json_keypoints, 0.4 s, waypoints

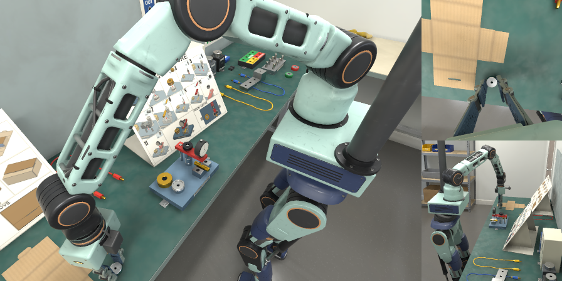R 313 523 32, 1 0 -100, 35 -94 0, 27. Base. Camera 14 589 636, 37 -63 -68, -86 -51 1
{"arm": {"points": [312.7, 523.0, 152.5, 305.1, 545.3, 32.4, 321.8, 501.0, 32.5]}, "base": [0.0, 0.0, 0.000]}

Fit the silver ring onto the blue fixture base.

{"arm": {"points": [316.0, 478.8, 212.5, 310.1, 496.9, 92.4, 323.4, 460.3, 92.5]}, "base": [0.0, 0.1, 0.000]}
